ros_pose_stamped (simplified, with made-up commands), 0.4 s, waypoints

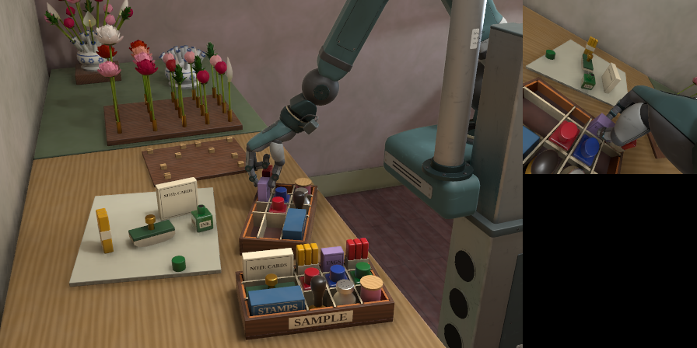R 194 446 80, -10 5 -99, 47 88 0, 7, tips 16 33 124, 15 64 125, 7 44 66. Base. Camera -868 775 637, 86 -26 -44, -30 -95 -2
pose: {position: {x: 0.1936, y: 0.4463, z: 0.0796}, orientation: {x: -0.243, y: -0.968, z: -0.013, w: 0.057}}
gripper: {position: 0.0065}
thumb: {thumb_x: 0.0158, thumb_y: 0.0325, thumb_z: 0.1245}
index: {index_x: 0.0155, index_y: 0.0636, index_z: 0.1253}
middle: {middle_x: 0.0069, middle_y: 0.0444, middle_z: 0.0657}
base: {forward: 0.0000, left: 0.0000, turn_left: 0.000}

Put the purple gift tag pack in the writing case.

pose: {position: {x: 0.1928, y: 0.4465, z: 0.0748}, orientation: {x: -0.243, y: -0.968, z: -0.013, w: 0.054}}
gripper: {position: 0.0000}
thumb: {thumb_x: 0.0159, thumb_y: 0.0356, thumb_z: 0.1235}
index: {index_x: 0.0159, index_y: 0.0594, index_z: 0.1241}
middle: {middle_x: 0.0069, middle_y: 0.0446, middle_z: 0.0646}
